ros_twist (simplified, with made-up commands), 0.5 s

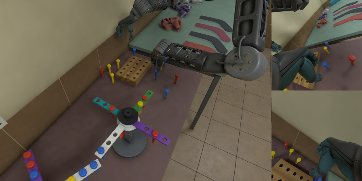R 282 -210 248, 0 0 -100, 57 -82 0, 60, tips 15 9 124, 21 84 125, 4 84 125, -12 85 122. L 189 38 154, 0 0 -100, 36 93 0, 36, tips 15 -21 124, 24 -72 125, 6 -72 125, -10 -40 65. Base. Camera 669 667 797, -32 -59 -74, -89 46 2

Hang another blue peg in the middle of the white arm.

right_twist: {linear: {x: 0.000, y: 0.000, z: 0.000}, angular: {x: 0.00, y: 0.00, z: 0.00}}
right_gripper: {position: 0.060}
right_thumb: {thumb_x: 0.000, thumb_y: 0.000, thumb_z: 0.000}
right_index: {index_x: 0.000, index_y: 0.000, index_z: 0.000}
right_middle: {middle_x: 0.000, middle_y: 0.000, middle_z: 0.000}
right_ring: {ring_x: 0.000, ring_y: 0.000, ring_z: 0.000}
left_twist: {linear: {x: -0.053, y: -0.069, z: -0.094}, angular: {x: 0.00, y: 0.00, z: -0.42}}
left_gripper: {position: 0.036}
left_thumb: {thumb_x: 0.000, thumb_y: 0.000, thumb_z: 0.000}
left_index: {index_x: 0.000, index_y: 0.000, index_z: 0.000}
left_middle: {middle_x: 0.000, middle_y: 0.000, middle_z: 0.000}
left_ring: {ring_x: 0.000, ring_y: 0.000, ring_z: 0.000}
cmd_vel: {linear: {x: 0.000, y: 0.000}, angular: {z: 0.000}}
